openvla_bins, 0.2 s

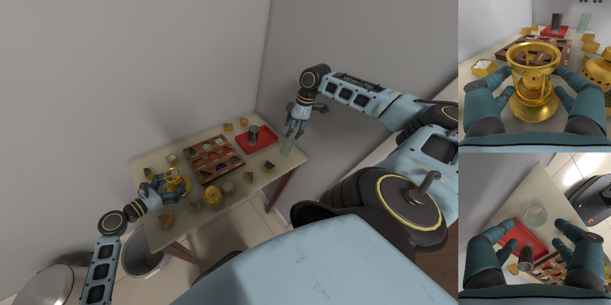R 267 -97 650, -1 63 78, -20 76 -62, 60, tips 18 -38 131, 19 38 131, -19 38 131, -19 -37 131. L -211 118 602, 57 -43 70, 80 46 -38, 68, tips 18 42 131, 19 -42 131, -19 -42 131, -19 43 131. Base. Head -33 50. Camera 589, 0 -63 -77

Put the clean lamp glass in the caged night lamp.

131 133 132 128 130 131 137 128 128 128 128 128 128 128 128 128 128 128 128 128 128 128 128 128 128 155 128 128 128 128 128 128 128 128 128 128 128 128 128 128 128 128 128
